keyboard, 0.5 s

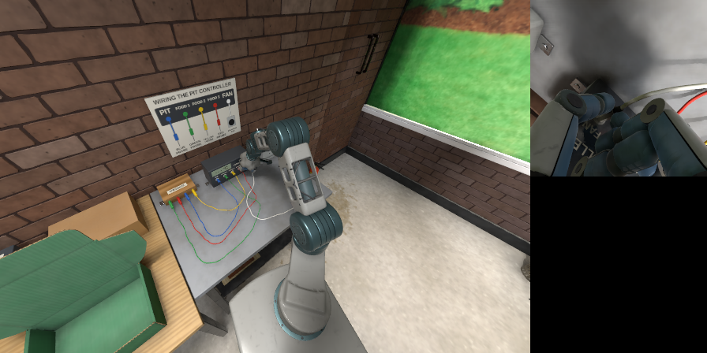R -101 682 736, -23 88 41, -78 8 -62, 1, tips 0 -19 161, -16 0 125, 0 1 150, 23 0 96. Base. Camera 738, 0 72 70, 100 0 0

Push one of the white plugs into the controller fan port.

> a5 f1 w6 x1 thumb 0 -2 1
